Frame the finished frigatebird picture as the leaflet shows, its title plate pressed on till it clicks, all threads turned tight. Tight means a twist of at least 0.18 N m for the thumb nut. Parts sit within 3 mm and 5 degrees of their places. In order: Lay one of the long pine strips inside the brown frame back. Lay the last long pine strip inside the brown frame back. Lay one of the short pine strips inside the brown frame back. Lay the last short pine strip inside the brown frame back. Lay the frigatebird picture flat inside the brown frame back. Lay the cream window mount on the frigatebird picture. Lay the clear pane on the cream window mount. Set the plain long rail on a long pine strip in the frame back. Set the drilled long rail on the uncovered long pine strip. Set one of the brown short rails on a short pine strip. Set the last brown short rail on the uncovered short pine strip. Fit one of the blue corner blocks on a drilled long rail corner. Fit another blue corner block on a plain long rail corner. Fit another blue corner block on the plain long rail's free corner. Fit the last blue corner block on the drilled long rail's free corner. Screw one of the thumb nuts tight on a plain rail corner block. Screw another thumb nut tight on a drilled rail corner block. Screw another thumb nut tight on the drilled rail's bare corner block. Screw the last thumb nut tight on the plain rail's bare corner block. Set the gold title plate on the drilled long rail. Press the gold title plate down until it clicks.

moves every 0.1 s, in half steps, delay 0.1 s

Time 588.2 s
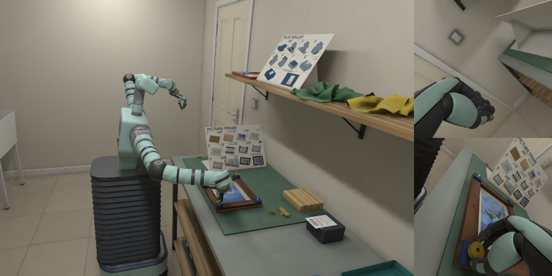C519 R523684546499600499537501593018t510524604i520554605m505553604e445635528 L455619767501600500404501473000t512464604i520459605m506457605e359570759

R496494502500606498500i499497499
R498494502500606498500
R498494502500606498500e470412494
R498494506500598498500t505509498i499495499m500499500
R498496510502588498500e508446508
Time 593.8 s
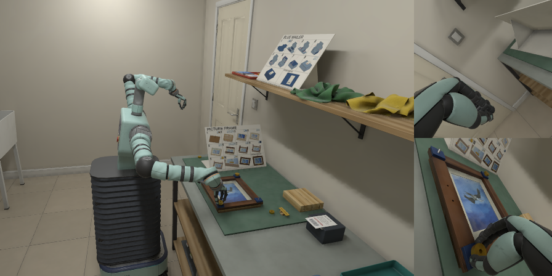C519 R523684547499600499581501559018t513526604i520555605m506558605e434627524 L455620768501600500404501473000t512464604i520459605m506457605e359570759

R498496498500598498500e490412502
R496498504502590498500
R496498504502592500500e516468508
R498496502500598498500
R498496500498604498500t502505499m499493498
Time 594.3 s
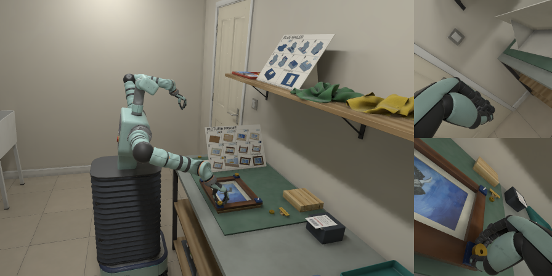C519 R523684547499600501596501473017t512526604i519554605m506558605e436612526 L455619767501600500404501473000t512464604i520459605m506457605e359570759

R498496500498606498500
R498496500498604500500
R496494498498596500500
R494494500498576500500
R494496500498548500500e543482551
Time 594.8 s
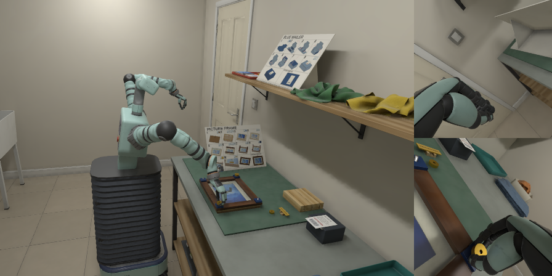C519 R523684547500600501541500409017t514526604i519554605m505557605e459592546 L456620768501600500404501473000t512464604i520459605m506457605e359570759

Rt500503499i500499500m500497499
R496496500500498500500t500499500i500499500m500499500
R496496500500474500500i500501500m500501500
R498496500500448500500t500498500i500502500m500502500
R498496500500424500500t500498500i500502500m500502500
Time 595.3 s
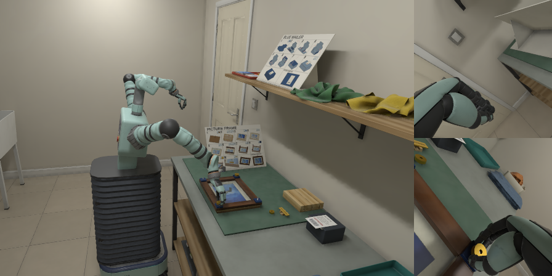C519 R523684547500600500551500414020t514524604i520556605m505559605e456594543 L455620767501600500404501473000t512464604i520459605m506457605e359570759

R496496500500406500500
R496498500500398498500m500501500e395610412
R498498498500396498500m500499500
R498496496500398500500t499498500i500501500
R498496498500404500500t499498500
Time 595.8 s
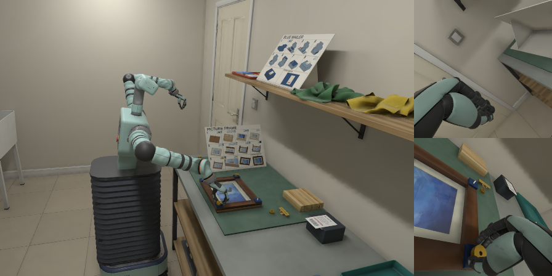C519 R522684547499600500600501490024t514522604i520557605m505560605e434615525 L455619767501600500404501473000t512464604i520459605m506457605e359570759

R500494496500408498500t499498500e480550490
R502494496500402498500e496584494
R500498500502396500500t499499500
R500498502502394500500t499500500
R500494502502394500500
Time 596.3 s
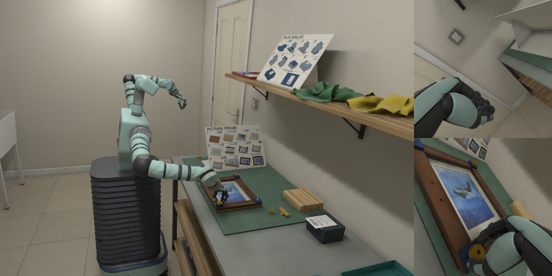C519 R523684546500600499567501574027t513519604i520558605m505559605e437632525 L455619767501600500404501473000t512464604i520459605m506457605e359571759

R498494502502394500500t499502500
R498494502500396500500
R498494502498402500500
R496494500498418502500t499501500i500497500m500496500
R496492498498446502500t500504499i500499500m500498499
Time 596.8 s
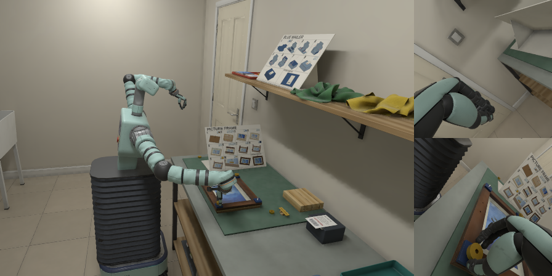C519 R523684547501600501482499598027t513519605i520557605m505558605e459639536 L456620767501600500404501473000t512464604i520459605m506457605e359571758

R496494498498472500500t500509499i500497500m500497499
R496494498498488500500t501511498i500497499m500497499
Rm500498499
Rt501510498i500496499m500497499
hold
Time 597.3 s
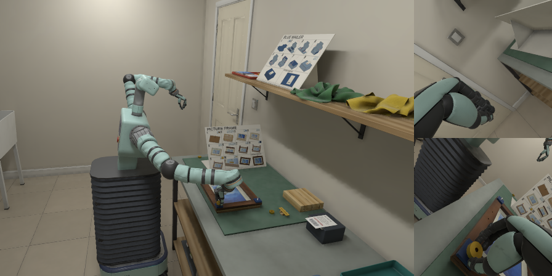C519 R523684546501600501468500595020t513522604i520556605m505554604e462639538 L455619767501600500404501473000t512464604i520459605m506457605e359571758

R496494502498504500500m500498500
R496494502498510500500i499496499
R496494502500524500500
R494494502500548500500
R494496500500570500500
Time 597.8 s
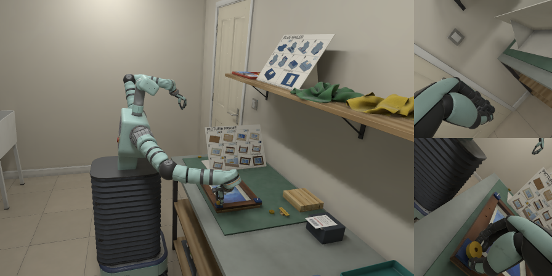C519 R523684547500600500487500599019t511522604i520555605m505552604e457639535 L456619767501600500404501473000t512464604i520459605m506457605e359571758

R494496500500590500500t503511498i500496500m500499500
R496494500500602500500
R496494502500606500500t506510498i499496499
R496496502500608500500t506507498i499497499e424454471
R498496502500608498500t506505499i499498499m500501500 Le502494502
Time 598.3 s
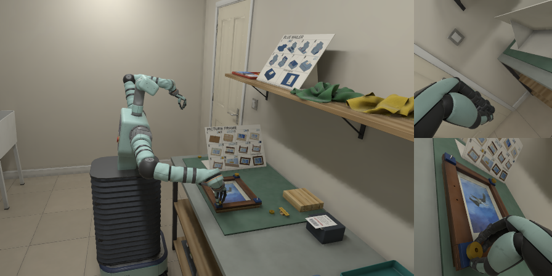C519 R522684546499600499571501570017t510523604i520554605m505552604e436630525 L455619767501600500404501473000t512464604i520459605m506457605e359571759

R500494502500604498500t505504500i500498500m500502501e470412494
R498494506502596498500
R498496510502590498500t504505499e510450508
R500496510500594498500i500499499e520480508
R502494504500602498500t503504499m500501500e538468517
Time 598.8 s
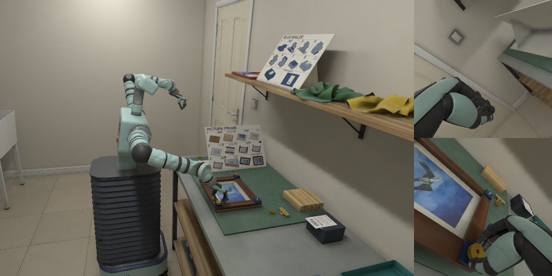C519 R522684546498600500599502487020t511521605i520554605m505553605e434614525 L455620767501600500404501473000t512464604i520459605m506457605e359570759

R504494502500606496500i500501500
R502494502498606498500t503506499
R502492502498600498500t504510498i500498500m500498499e607392602
R502492502498592498500t504511498i499496499m500496499e596426605
R500494502498568500500t502511498e567462579
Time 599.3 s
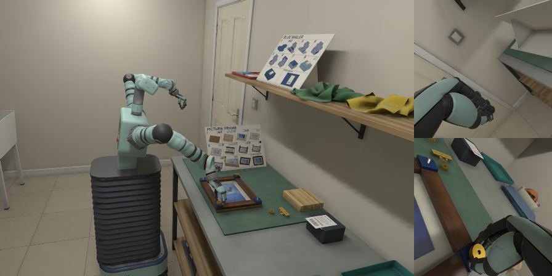C519 R523684546500600501548501412020t512522605i520554605m505555605e457593544 L456620768501600500404501473000t512464604i520459605m506457605e359570759

R498494502498540500500t501509498
R498494500498512500500t500503499i500498499m500498499
R498494500500492500500t500499500i501500500m500500499
R498494502500466500500t501498500i500501500m500501500
R498494502500440498500t501498500i500502500m500502500
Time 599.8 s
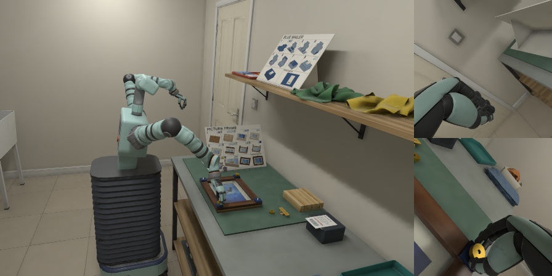C519 R523684547500600500544500410022t511521605i520555605m505556605e459592546 L455619767501600500404501473000t512464604i520459605m506457605e359570759

R498496500500418498500t500497500i500503500m500502500
R498498500502404500500m500502500e396610396
R496500500502398500500t500498500i500502500
R496500498500396500500t501500500
R496498498500400500500i500501500
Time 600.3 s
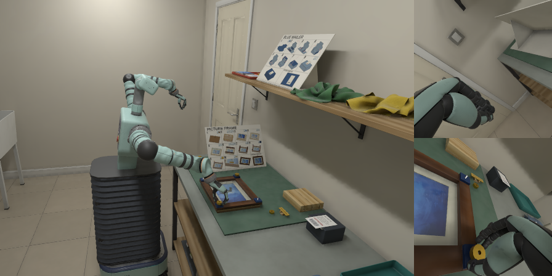C519 R522684547499600500597501477027t512519605i520558605m505559605e435616525 L455619767501600500404501473000t512464604i520459605m506457605e359570759

R498496498500406498500
R500494496500406498500e490554494
R500494498500400498500
R498496502502394498500
R498496502502394500500
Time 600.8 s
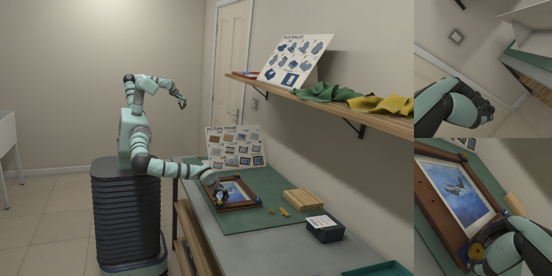C519 R522684546500600500577500564027t512519605i520559605m505559605e434631524 L455619767501600500404501473000t512464604i520459605m506457605e359570759

R498496502500394500500
R498496502500394500500
R498496502498398500500
R498494500498406500500
R496494498498426500500t500501500i500498500m500499500
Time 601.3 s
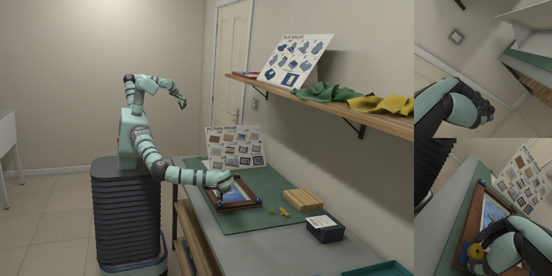C519 R523684547500600501491499600027t513519605i520559605m505559605e457639535 L455620767501600500404501473000t512464604i520459605m506457605e359570759

R496496498496454500500t500506499i499498500m500498500
Rt501510498i499496499m500496499
R496494498498504500500t500502500i500498500m500498500
R496496500500528500500t500501500i500499500
R496496500500554502500t501505499i500498500m500499500
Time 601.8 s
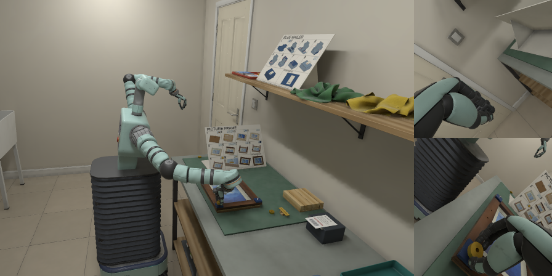C519 R523684547501600500480500598022t512522604i520556605m505556605e459639536 L455619767501600500404501473000t512464604i520459605m506457605e359570758

R496496500500576500500t501509498i499496499m500497499
R496496500500594500500
R496496500500602500500t503510498i500496499m500497499e411478459
R496496502500606498500m500497499
R496496502500606498500
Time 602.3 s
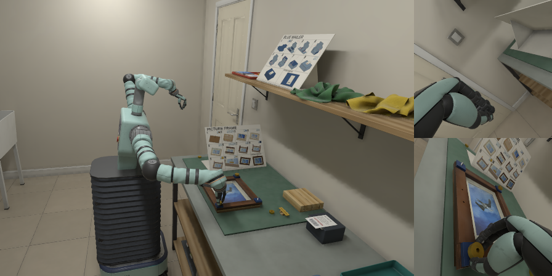C519 R523684546499600499561501579019t511523604i520555605m505554605e439633526 L455619767501600500404501473000t512464604i520459605m506457605e359570759

R498494502500606498500i499496499
R498494502500602498500i499495499e478412496
R498496506500594498500
R498496508502590498500
R498496506502592498500
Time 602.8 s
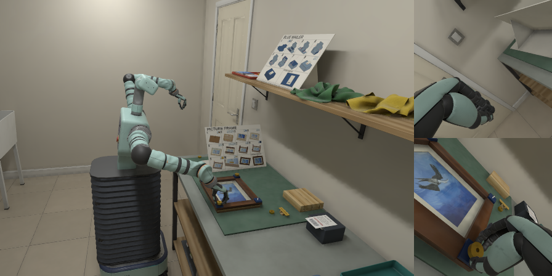C519 R522684546499600500600501499018t510524604i520555605m505554605e434614525 L455619767501600500404501473000t512464604i520459605m506457605e359570759

R500496504500598498500
R502494504498602498500
R502494504498604498500
R502494504498600498500e603410596
R502494502498588500500
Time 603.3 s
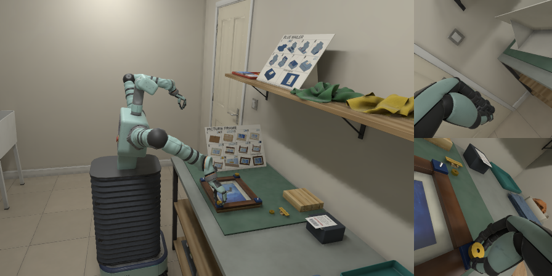C519 R522684546500600501559500419018t510523604i520555605m505554605e453596539 L455620767501600500404501473000t512464604i520459605m506457605e359570759

R500494502498562500500t505509498i499496499
R498494502498534500500
R498494500500514500500
hold
hold
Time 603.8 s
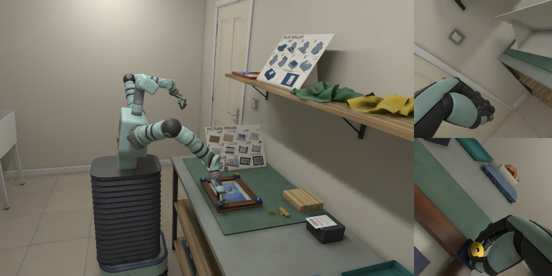C519 R522684547500600500531500405018t512524604i520556605m505554605e461592549 L455619767501600500404501473000t512464604i520459605m506457605e359570759

hold
R500496500500494500500t502506499i500496499m500498499
R500496500500482500500t501502500i500499500m500499500
R498494500500458500500t500499500i500501500m500501500
R498496500500434500500t500499500i500502500m500502500
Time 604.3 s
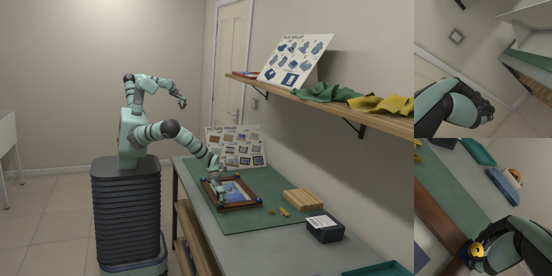C519 R523684547500600500546500411020t512523605i520556606m505555605e458593544 L455620768501600500404501473000t512464604i520459605m506457605e359570759

R498496500500416500500t500498500i500502500m500502500
R496496500500402498500t500498500i500502500m500503500
R496498500500396498500t500498500e403598429
R496500500500396500500
R498498500500402500500
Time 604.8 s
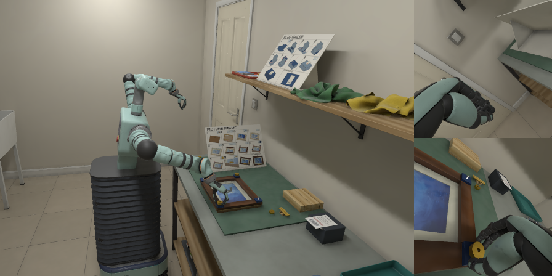C519 R522684547499600500598501481026t512521604i520559606m505558605e435613525 L455619767501600500404501473000t512464604i520459605m506457605e359570759

R500496500500410500500t500499500e478530490
R498496496500408500500e490562492
R498496498500400500500
R498496502502394498500
R498494504502394498500
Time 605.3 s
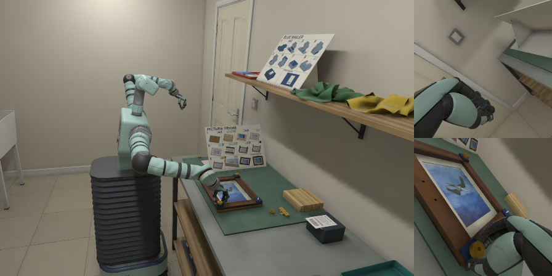C519 R523684546500600500575501566027t512520604i520560606m505559605e435629524 L455619767501600500404501473000t512464604i520459605m506457605e359571759

R498496504500394500500
R498494504500394500500
R498494502500398500500
R498494500498406500500t501501500i500499500
R498494500498430500500m500501500
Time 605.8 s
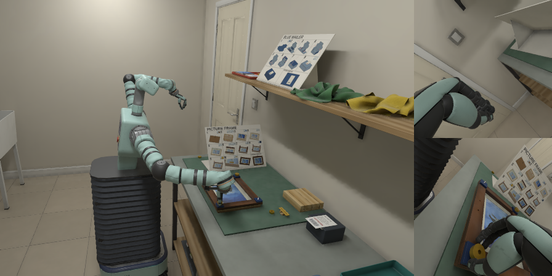C519 R523684547500600501489499599026t512520604i520559606m505558605e457638535 L455620767501600500404501473000t512464604i520459605m506457605e359570758

R496496500498458500500t501505499i500497499m500499500
Rt501509498i499495499m500496499
R496496500498506500500t501510498
R498496500498532500500
R496496502498556500500t500509498i500498499m500498499
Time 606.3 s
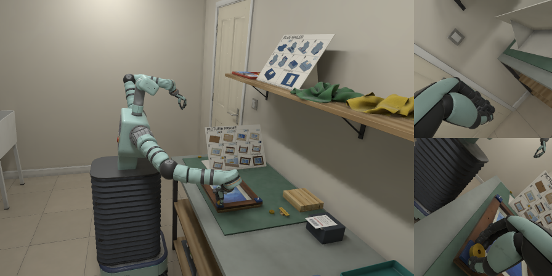C519 R523684546500600500481500598019t513523604i519555605m505556604e459639536 L455619767501600500404501473000t512464604i520459605m506457605e359570758

R496496502500578500500i500497499m500497499
R496496502500594500500t501505499i500499500m500498500
R496496500500604500500t502506499i500499500
R498496500500606498500t502507499i500498500m500497500e418462467
R498496498500606498500t502507498i500497499m500496498
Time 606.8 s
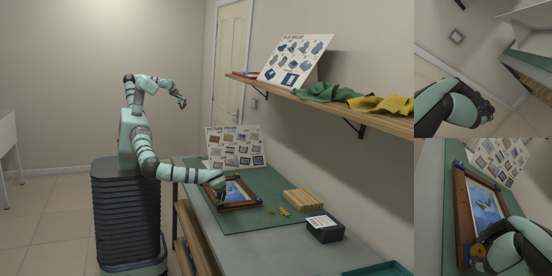C519 R523684547499600499563501578019t513525604i520555605m505557605e438631526 L455619767501600500404501473000t512464604i520459605m506457605e359570759

R498496496500606498500m500495498
R498498500500600498500t500507498i499494499m500494498
R498498504502590498500e502426508
R496498506502586500500e508472506
R496498502500594500500i499496499
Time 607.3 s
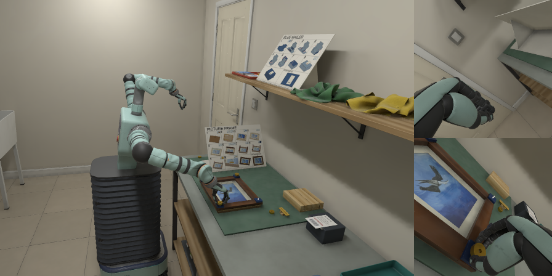C519 R522684547499600501600501499018t512525604i520554605m505557605e434613525 L455620767501600500404501473000t512464604i520459605m506457605e359570759

R498496498498602498500t503507499m500493498
R498496498498606498500
R498496498498604500500
R498494498498598500500
R496494500498586500500
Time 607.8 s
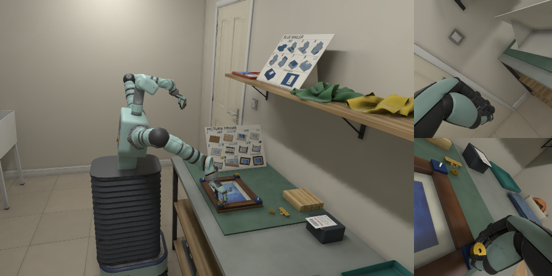C519 R523684547500600501558501418018t514525604i520555605m506557605e454595541 L455620767501600500404501473000t512464604i520459605m506457605e359570759

R496496500498560500500
R496496498498530500500t500504499i499497499m500496499
R496496498498504500500t500501500i500499500m500499500
R496496498498484502500t500499500i500501500m500501500
R496496498500458502500t500499500i500501500m500501500
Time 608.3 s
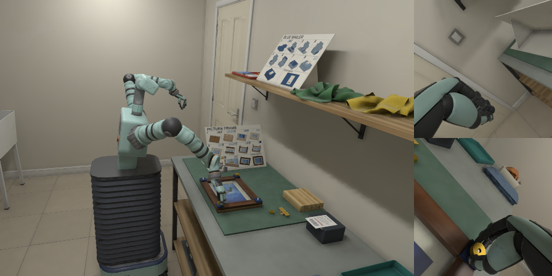C519 R523684547500600500538500407020t515525605i520556605m506558605e461591548 L455619767501600500404501473000t512464604i520459605m506457605e359570759

R496496498500434500500t499498500i500502500m500502500
R496496498500414500500t499498500i500502500m500503500
R498496500500400500500t499498500e393608400
R498498500500394498500i500501500
R496498496500396498500t500498500
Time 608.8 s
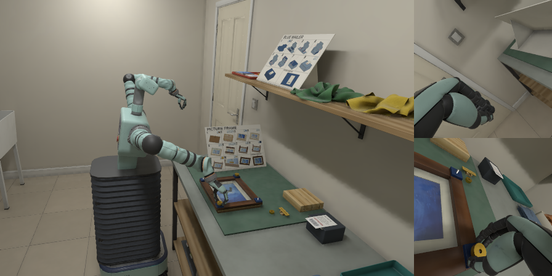C519 R523684547499600500593501464025t514522605i520559605m506561605e438612526 L455619767501600500404501473000t512464604i520459605m506457605e359570759

R498498498500402500500m500498500
R500494498500410498500t499498500
R500494496500408498500e488562492
R498496496500402500500
R498498502502394500500
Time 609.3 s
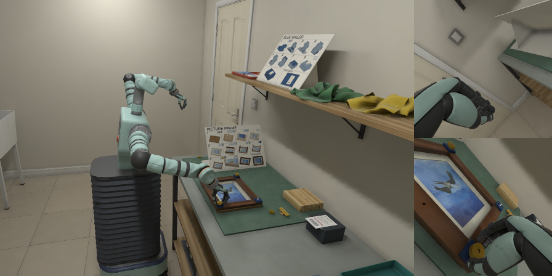C519 R522684546499600499586501551027t513520605i520559605m506559605e433627524 L455619767501600500404501473000t512464604i520459605m506457605e359569759

R498496504502392498500
R500496504500394498500
R498496502498394500500
R498494500498400500500
R498494500498408500500i500499500m500499500
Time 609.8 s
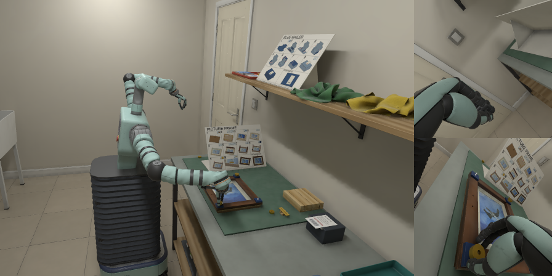C519 R523684547501600501505499600027t513519605i520559605m506559605e453638533 L455620767501600500404501473000t512464604i520459605m506457605e359569759

R496494500498432500500t500503500
R496494498496460502500t500507498i499497499m500497499
R494496498496482502500t500511498i499495499m500496499
R496496498
R496496500498500500500t500510498
